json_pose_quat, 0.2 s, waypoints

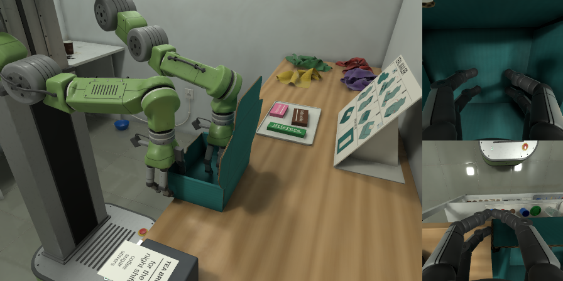R 458 -133 823, 0 0 -100, 1 100 0, 0, tips 19 -8 146, 18 5 146, -18 46 148, -18 -8 146. L 551 25 816, 1 0 -100, 5 100 0, 46, tips 18 28 145, 18 -34 145, -18 -29 145, -18 31 145. Base. Camera 783 -632 1317, -32 80 -51, 92 39 2
{"right": {"position": [0.458, -0.133, 0.823], "rotation": [0.001, 0.005, 1.000, 0.000], "gripper": 0.000, "thumb": [0.019, -0.008, 0.146], "index": [0.018, 0.005, 0.146], "middle": [-0.018, 0.046, 0.148], "ring": [-0.018, -0.008, 0.146]}, "left": {"position": [0.551, 0.025, 0.816], "rotation": [0.006, 0.023, 1.000, -0.002], "gripper": 0.046, "thumb": [0.018, 0.028, 0.145], "index": [0.018, -0.034, 0.145], "middle": [-0.018, -0.029, 0.145], "ring": [-0.018, 0.031, 0.145]}, "base": [0.000, 0.000, 0.000]}

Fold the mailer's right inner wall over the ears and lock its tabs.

{"right": {"position": [0.459, -0.131, 0.822], "rotation": [-0.001, 0.003, 1.000, 0.002], "thumb": [0.019, -0.005, 0.145], "index": [0.018, 0.001, 0.145], "middle": [-0.018, 0.048, 0.148], "ring": [-0.018, 0.004, 0.141]}, "left": {"position": [0.544, 0.029, 0.796], "rotation": [0.001, 0.024, 1.000, 0.001], "gripper": 0.050, "thumb": [0.018, 0.032, 0.146], "index": [0.018, -0.033, 0.147], "middle": [-0.018, -0.032, 0.147], "ring": [-0.018, 0.033, 0.146]}}
